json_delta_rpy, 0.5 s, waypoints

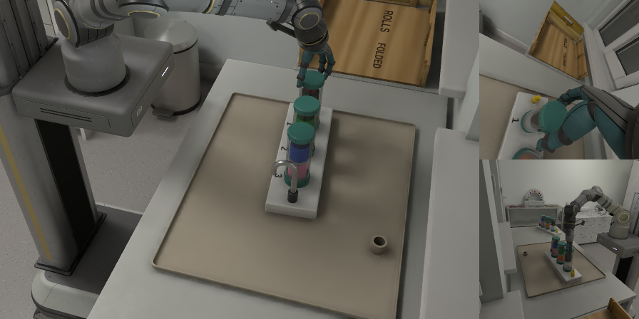R 536 115 180, -10 -18 -98, 49 85 -21, 69, tips 13 -2 105, 20 80 105, 6 81 105. Base. Camera 680 -951 969, -20 68 -70, 96 28 0

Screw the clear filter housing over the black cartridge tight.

{"arm": {"position": {"x": 0.1, "y": -0.8, "z": 3.2}, "rotation": {"roll": -0.1, "pitch": 0.0, "yaw": 69.3}, "grip": 0.85, "thumb": {"thumb_x": 0.1, "thumb_y": 2.0, "thumb_z": 0.0}, "index": {"index_x": 0.1, "index_y": -2.6, "index_z": 0.0}, "middle": {"middle_x": 0.0, "middle_y": -2.5, "middle_z": 0.0}}, "base": {"forward": 0.0, "left": -0.1, "turn_left": 0.0}}
